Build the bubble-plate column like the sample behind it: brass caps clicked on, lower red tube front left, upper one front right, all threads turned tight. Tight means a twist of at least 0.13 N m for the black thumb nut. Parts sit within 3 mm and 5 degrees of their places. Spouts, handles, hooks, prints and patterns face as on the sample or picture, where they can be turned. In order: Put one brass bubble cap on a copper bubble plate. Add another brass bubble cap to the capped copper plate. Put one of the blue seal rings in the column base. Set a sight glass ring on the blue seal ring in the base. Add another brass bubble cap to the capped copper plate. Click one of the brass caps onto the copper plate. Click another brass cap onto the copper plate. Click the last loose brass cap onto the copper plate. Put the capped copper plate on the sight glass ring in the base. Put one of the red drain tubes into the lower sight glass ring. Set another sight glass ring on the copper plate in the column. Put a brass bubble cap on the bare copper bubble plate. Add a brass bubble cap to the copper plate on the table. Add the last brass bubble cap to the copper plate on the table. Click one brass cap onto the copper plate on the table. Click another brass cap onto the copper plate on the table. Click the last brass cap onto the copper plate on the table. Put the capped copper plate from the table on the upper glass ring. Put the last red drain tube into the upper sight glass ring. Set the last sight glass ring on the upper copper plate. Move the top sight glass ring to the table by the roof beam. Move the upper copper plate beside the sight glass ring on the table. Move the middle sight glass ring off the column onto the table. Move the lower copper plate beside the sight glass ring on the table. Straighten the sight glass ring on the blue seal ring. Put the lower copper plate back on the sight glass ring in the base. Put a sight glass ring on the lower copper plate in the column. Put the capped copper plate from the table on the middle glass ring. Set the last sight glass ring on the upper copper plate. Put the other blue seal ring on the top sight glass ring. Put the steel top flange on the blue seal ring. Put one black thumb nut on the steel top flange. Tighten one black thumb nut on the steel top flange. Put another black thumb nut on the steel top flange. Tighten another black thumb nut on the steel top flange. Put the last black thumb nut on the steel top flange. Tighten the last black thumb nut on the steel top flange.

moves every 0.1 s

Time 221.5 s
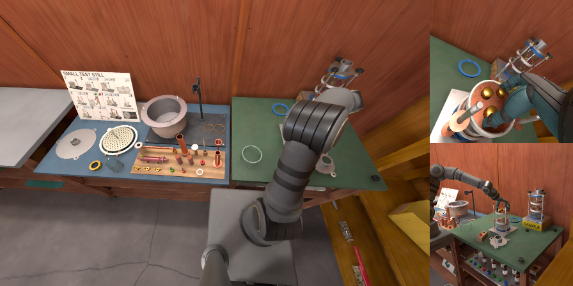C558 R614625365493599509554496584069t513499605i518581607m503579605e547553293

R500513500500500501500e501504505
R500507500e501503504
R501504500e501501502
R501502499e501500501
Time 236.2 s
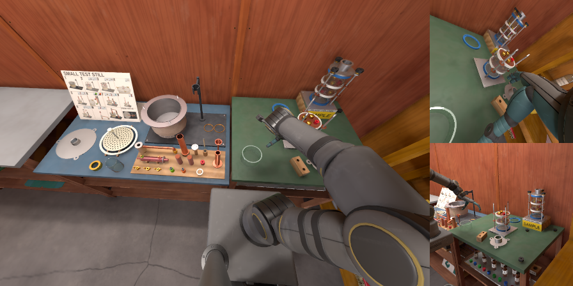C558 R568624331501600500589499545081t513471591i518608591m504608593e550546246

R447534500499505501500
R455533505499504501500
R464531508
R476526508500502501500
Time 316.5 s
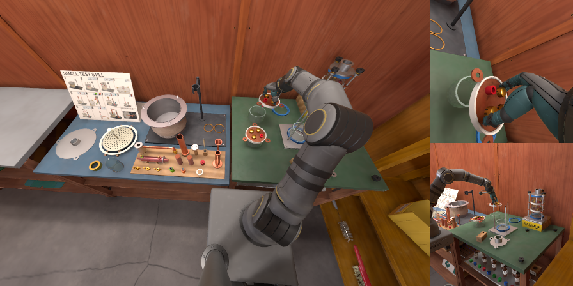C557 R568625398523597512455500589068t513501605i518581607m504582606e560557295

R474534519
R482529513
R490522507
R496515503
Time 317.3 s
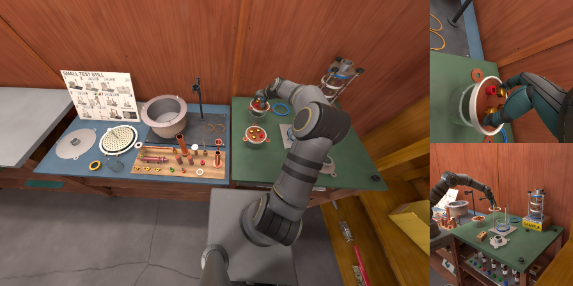C557 R562637403523597512454500589068t513501605i518581607m504582606e559563303

hold
hold
hold
hold
hold
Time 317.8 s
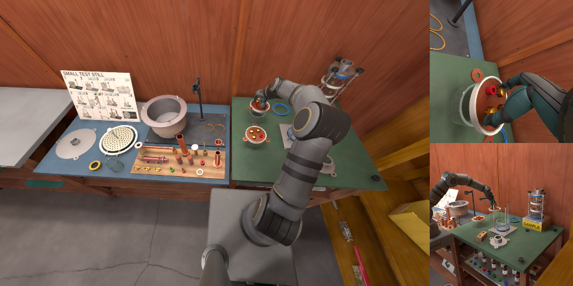C557 R562637403523597512454500589068t513501605i518581607m504582606e559562302

hold
hold
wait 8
Rm500490500
hold
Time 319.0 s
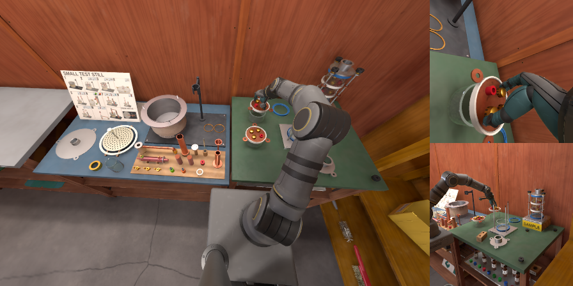C557 R562637403523597512454500589068t513501605i518580607m504582606e559562302

hold
hold
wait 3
Rm501490500
R500499500
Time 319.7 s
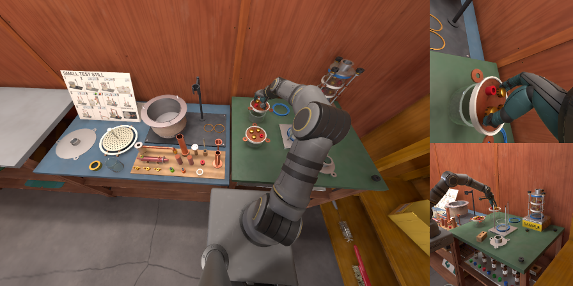C557 R562637403523597512454500589068t513501605i518580607m503582606e559562302

R500505499502499498500
R500512499503499496500
R500518498503500496500
R499520499502500497500
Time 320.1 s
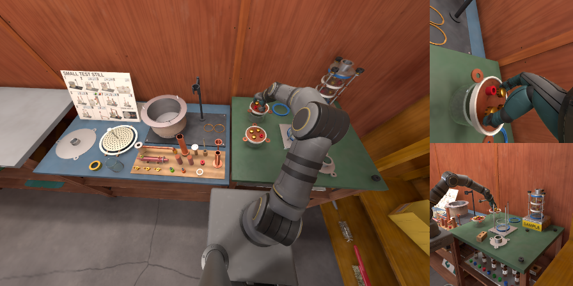C557 R562642403527595514454500589068t513501605i518580607m503582606e559563303

R500518499
R500514500501500499500
R500509499
R500506499
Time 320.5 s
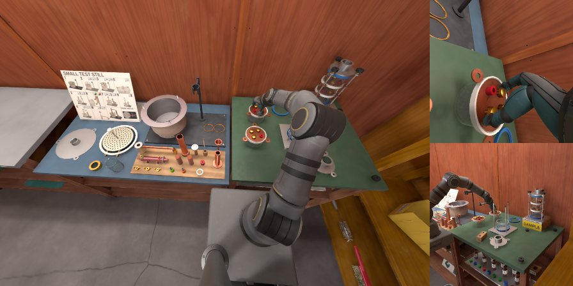C557 R562647403528595515454499589068t513501605i518580607m503582606e559565304

hold
R500500500
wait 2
R500499500
R500500500
hold
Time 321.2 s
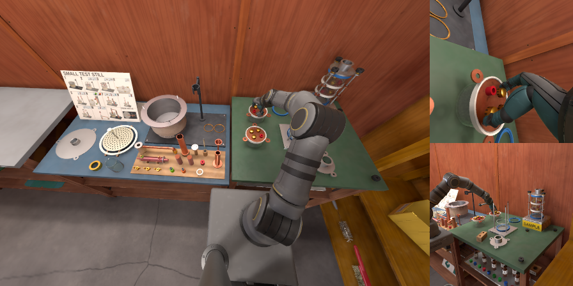C557 R562648403528595515454499589068t513501605i518580607m503582606e559565305

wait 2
Rt499509501i499497501m501494500
Rt500501500i500499500m500499500
Rt500499500i500501500m500501500
Rt500499500i500502499m500502500
Ri500503499m500502500
hold
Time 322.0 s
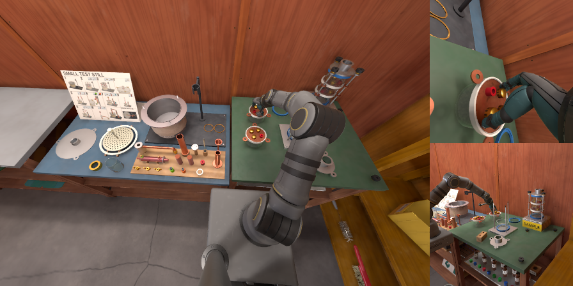C558 R563649403528595515454499589071t513498605i518580607m503584606e560566305

R501497500
R501490500i500504499
R501483500
R500481500i500504499
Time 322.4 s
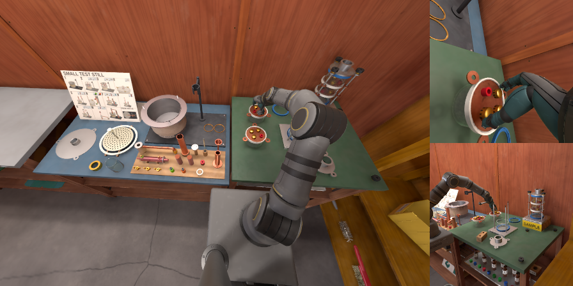C557 R562644403528595515454499589072t513498605i518582606m503584606e559564304

R500485499t500498500
Rt500496500i500503499
Rm500501500
Ri500501500
Rm500501499
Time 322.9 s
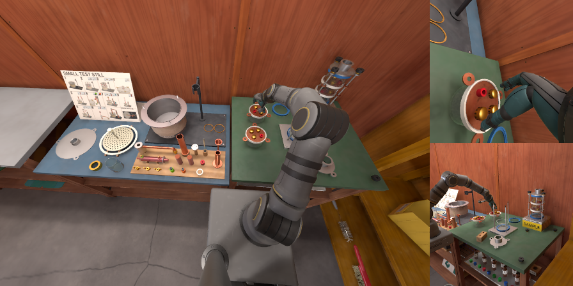C558 R563642403528595515454499589077t513494605i518584606m503585606e559564303

Rt500499500
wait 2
R501491500500501500500t500495498i500505498m500505500
R504482500500502500500t500489495i500511495m500511497
R513470499499507501500t500486493i500516491m500516493
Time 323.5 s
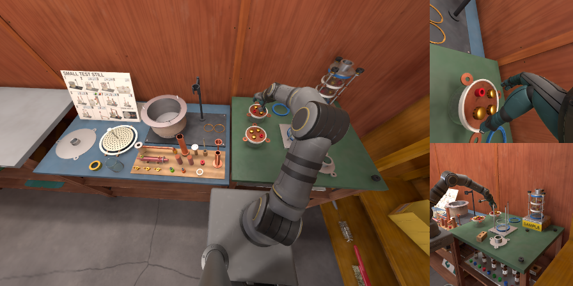C557 R562639403528595515455499589081t513490603i518589604m503590605e557562302

R525465497499511502500t501484491i500516490m500514491
R537461492499512503500t499489493m500510493
R544461486499509503500
R549464479498504503500t500498498
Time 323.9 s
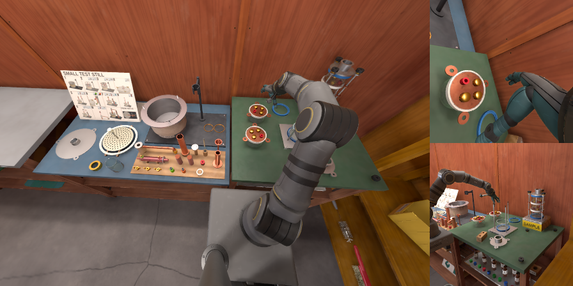C557 R573626400527596511466499594081t512475595i518604595m503604596e558558298

R550469473498501503500
R550475467499498503500
R549482462499497503500
R548492458499497502500
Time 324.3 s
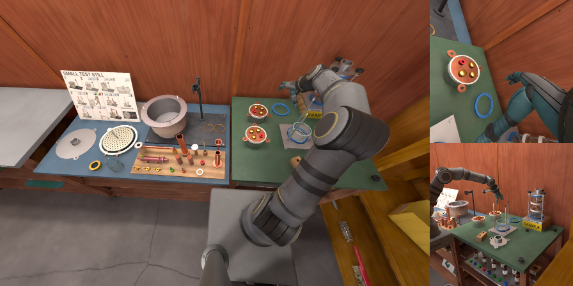C558 R591618389523597509466499594081t513474594i518604594m503605596e565556289

R546501456498498502500
R542514456
R538524458499500502500
R531536464
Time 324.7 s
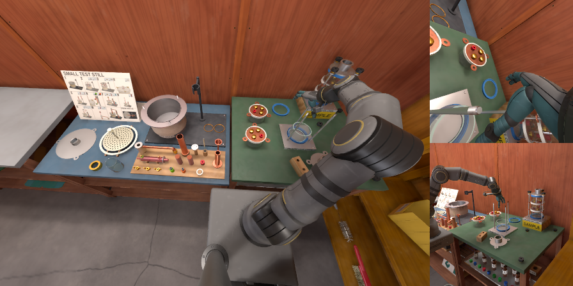C558 R607621374521597508464500593081t513474594i518604594m503605596e570555282

R524543472499501502500
R514544482
R508539490
R503529496
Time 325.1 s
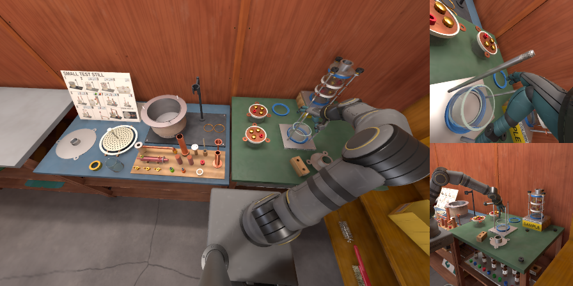C558 R613636365519598508465500594081t513474594i518604594m503605596e575557280

R501520499
R500511500
hold
hold
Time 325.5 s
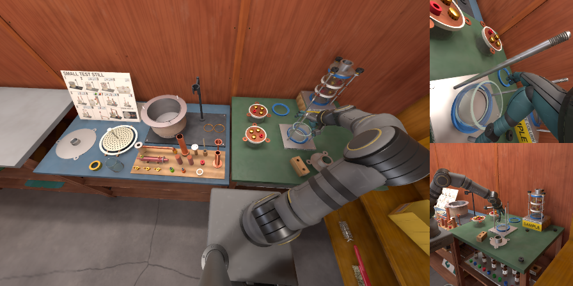C558 R613641365520598507465500594081t513474594i518604594m503605596e578559280

hold
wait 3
R499506500500501500500
R498513500
R497519500
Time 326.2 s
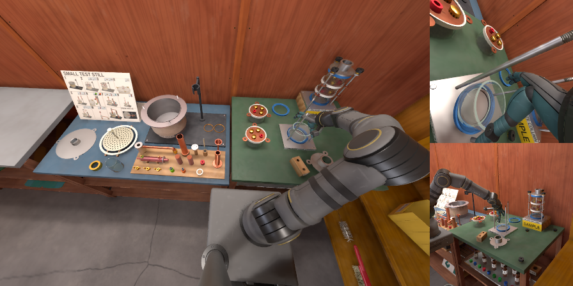C558 R613644365520598507466500594081t513474594i518604594m503605596e578560280

R498519500
R499517500
R500514500
R500508501
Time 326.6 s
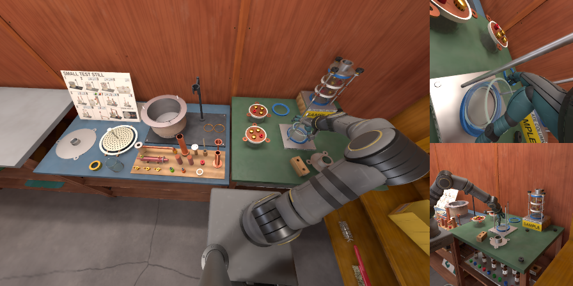C558 R613650365520598507466500594081t513474594i518604594m503605596e580562281

hold
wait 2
Rt500502502i500498502m500498502
Rt500504503i500495503m500495503
Rt500504503i500495504m500495504
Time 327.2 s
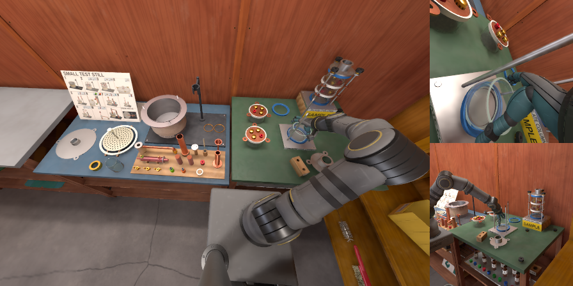C558 R613650365520598507466500594081t513475595i518603596m503603597e581562281

Rt500503502i500495503m500495503
Rt500502501i500496503m500496503
Rt500502501i500495503m500495503
Rt500503501i500495503m500496503
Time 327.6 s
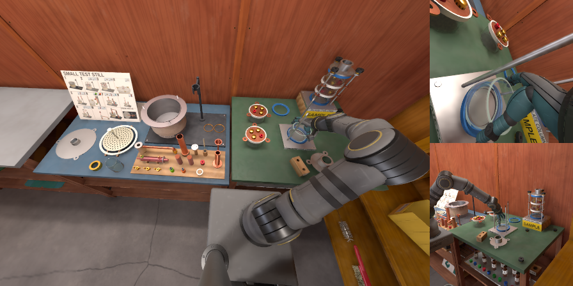C558 R613650365520598507466500594081t513479597i518597600m503597601e581562281

Rt500504502i500495503m500495503
Ri500495503m500495503
Rt500503502i500501499m500495502
Rt500498499i500501499m500495501
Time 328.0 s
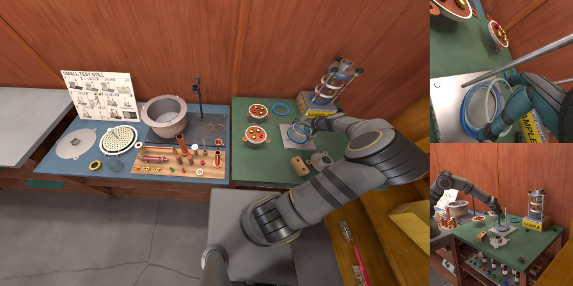C558 R613650365520598507466500594081t513482599i518594602m503591605e581562281

Rm500495501
R500500500t500502501i500497501m500499500
Rt500509503i500494502
Rt499513504i500491503m500498500
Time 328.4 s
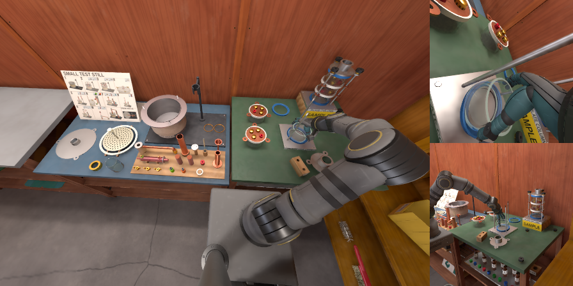C558 R613650365520598507466500594081t513485600i518592602m503591604e581562281

Rt500511504m500496501
Rt499508502i500493503m500494501
hold
hold
Rt499507502i499491503
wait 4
R502495500
R503490500
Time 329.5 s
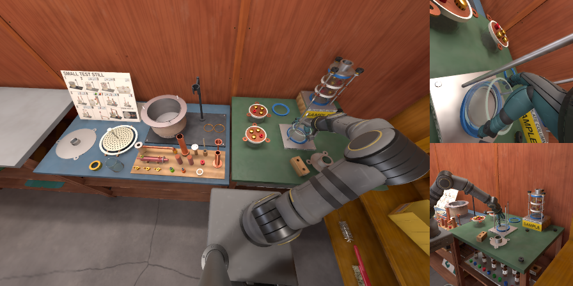C558 R613650365520598507466500594081t513486601i518593602m503591604e581562281

R503485501
R502485500
R500489500t498506501m501493501
R500494500
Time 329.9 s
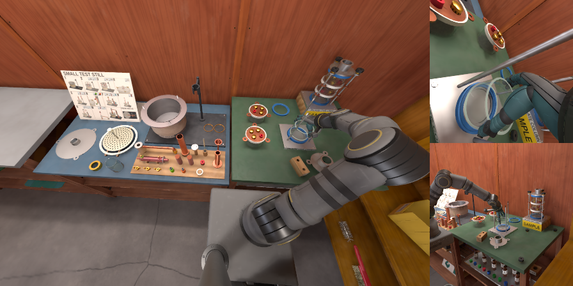C558 R613645365520598507466500594081t513486601i518593602m503591604e579560280

hold
hold
hold
R500503501501500498500
R500507501501500495500
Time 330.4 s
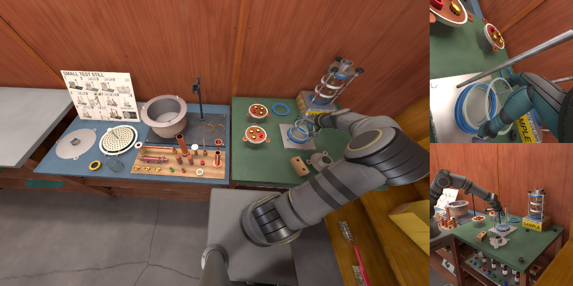C558 R613645365520598507466500594081t513486601i518593602m503591605e579560280

R499510501502500494500
R499509501
R499507501501500498500
R500506501
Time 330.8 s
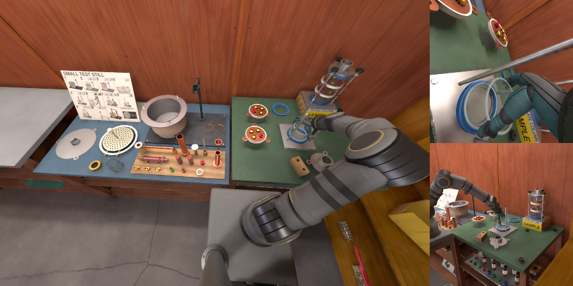C558 R613648365525596509466500594081t513486601i518593602m504591605e580561280

R500504501
R499502502t498505501
R498500501
R498500499
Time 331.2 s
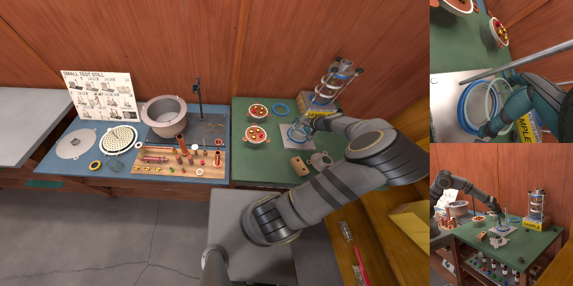C558 R613650366526596509466500594081t513486601i518593602m503591605e580561281

R499499498
R501499497
R502499499
R503499501
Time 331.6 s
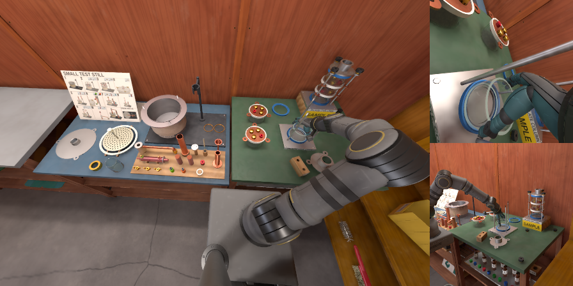C558 R613650365526596509466500594081t513486601i518593602m503591605e580561280

R501499502
R499500502
hold
Rt499505501
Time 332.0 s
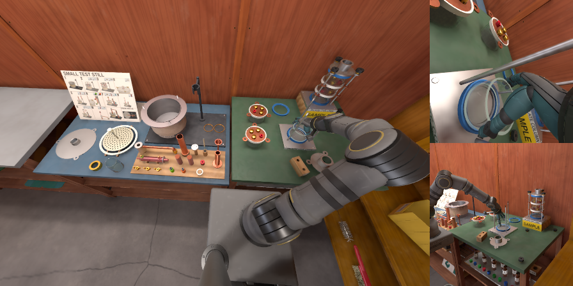C558 R613650365526596509466500594081t513486601i518593602m503591605e580561280

R500499500
hold
R500498500
R500497500
R500496500
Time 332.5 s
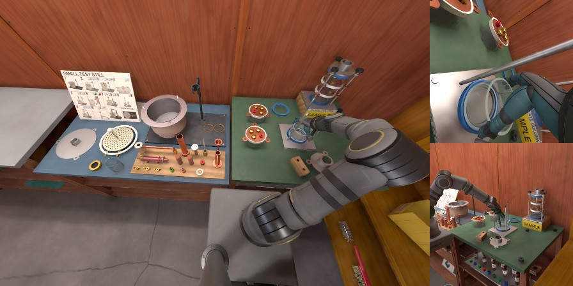C558 R613649365526596509466500594081t513486601i518592602m504590605e580561280

R500495500
hold
hold
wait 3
R500501500501500500500
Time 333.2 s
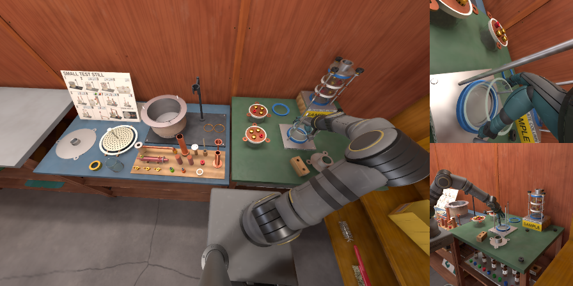C558 R613648365526596509466500594081t513486601i518592602m504590605e580561280

R500503500
R500504500502500499500
R500503500501500499500t500505502m500493502
hold
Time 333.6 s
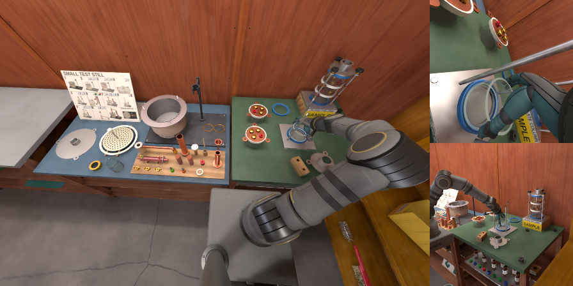C558 R613649365526596511466499594081t513485601i518592602m504590605e581561279

R499500500
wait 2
Rt500503500i500496501m500497500
Rt500499500i500499500m500499500
Rt500499499i500501499m500501499
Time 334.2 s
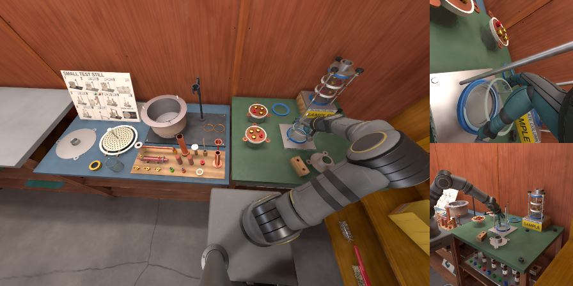C558 R613650365526596511466499594081t513483600i518592602m503591605e581561280

R500500500t500498499i500502499m500502499
Rt500499499i500503499m500502499
Rt499498498i500503498m500503498
Rt500494496i500508495m500510493
Rt499495497
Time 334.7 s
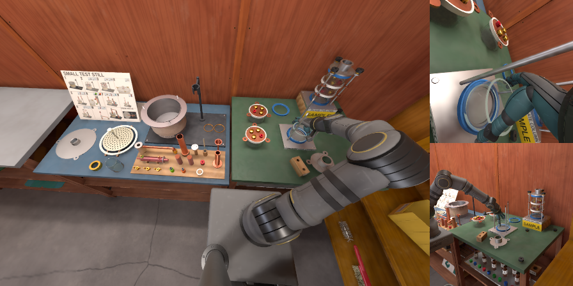C558 R613650365526596511466499594081t512480598i518596599m503595602e581561280

hold
Rt500499499
R500497501
R500492501
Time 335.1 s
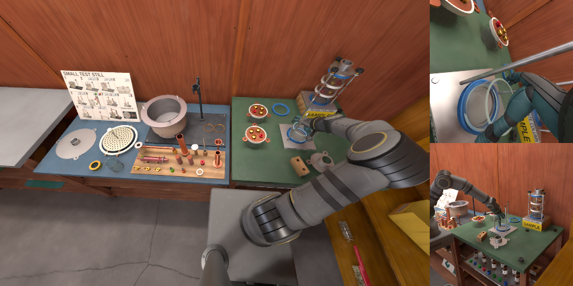C558 R613650365526596511466499594081t512477596i518602596m503602598e581561280

R500486500
R500483500
R500484500
R500487501
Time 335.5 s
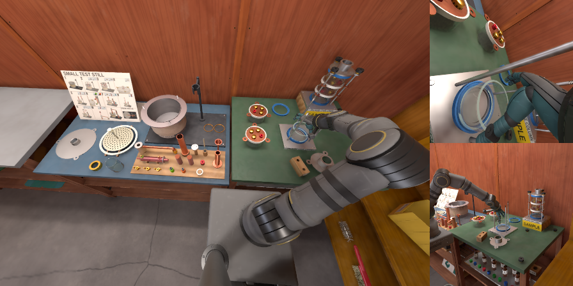C558 R613645365526596511466499594081t513477596i518602596m503602598e578559279

R500491500
hold
hold
hold
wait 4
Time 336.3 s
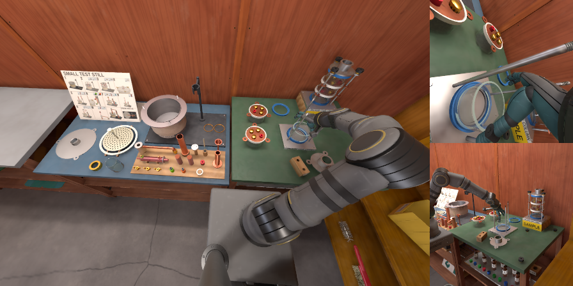C558 R613642365526596511466499594081t513477596i518602596m503602598e577558279

R501501501498502505500t500497498i500503498m500503498
R502503501496504510500
R504507502494505514500
R503510502494505514500
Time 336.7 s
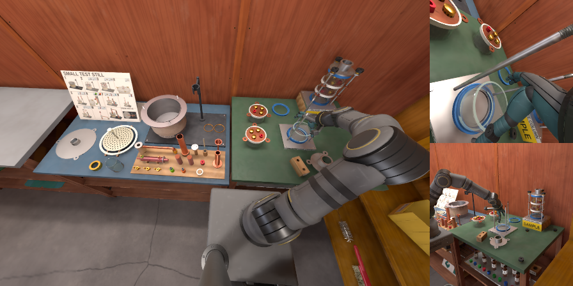C558 R613643365517598506469499595081t513474594i518604594m503605596e578560281

R502512501496504510500
R501514500
R500513500500501502500
R500511500
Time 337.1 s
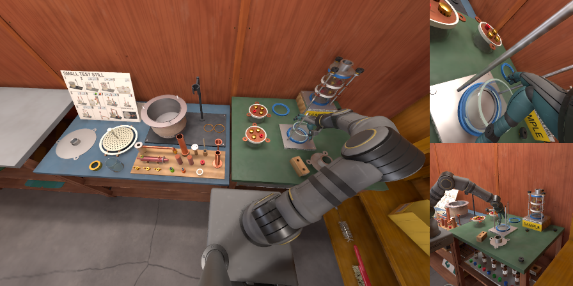C558 R614648366508600503473500596081t513474594i518605594m503605596e581563283

R500507500
hold
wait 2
Rt500503502i500497502m500497502
Rt500505504i500495504m500495504
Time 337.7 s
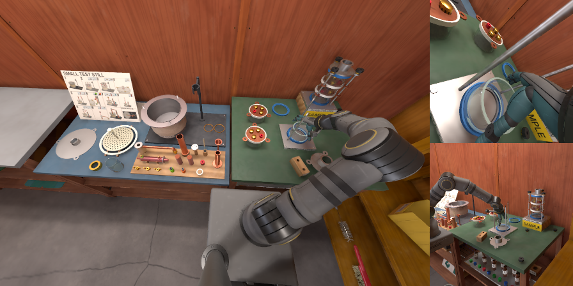C558 R614650365508600503473500596081t513474594i518604595m503605596e582564283

Rt500505503i500495504m500495504
Ri500495504m500495504
Rt500502501i500493504m500494503
Ri500492504m500494503
